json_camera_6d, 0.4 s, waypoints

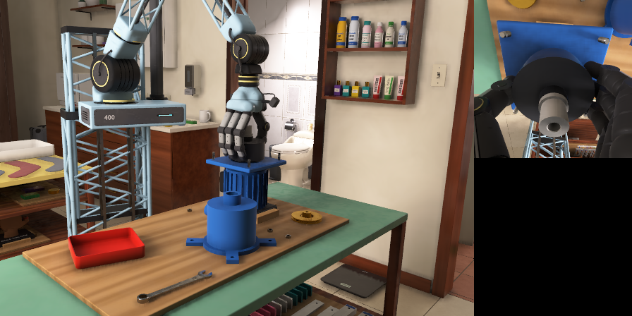R 29 -31 1264, -3 98 20, -67 14 -73, 100, tips 0 -63 176, 30 52 178, 0 61 178, -30 53 178. Base. Camera 1240, 2 -98 -21
{"arm": {"position": [0.029, -0.031, 1.264], "rotation": [0.743, 0.155, -0.651, -0.669, 0.135, -0.731], "gripper": 0.100, "thumb": [0.000, -0.063, 0.176], "index": [0.030, 0.052, 0.178], "middle": [0.000, 0.061, 0.178], "ring": [-0.030, 0.053, 0.178]}, "base": [0.000, 0.000, 0.000]}

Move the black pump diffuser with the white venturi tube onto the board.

{"arm": {"position": [0.019, -0.079, 1.250], "rotation": [0.738, 0.153, -0.657, -0.675, 0.139, -0.725], "gripper": 0.086, "thumb": [0.000, -0.041, 0.175], "index": [0.030, 0.039, 0.177], "middle": [0.000, 0.047, 0.178], "ring": [-0.030, 0.040, 0.177]}, "base": [0.000, 0.000, 0.000]}
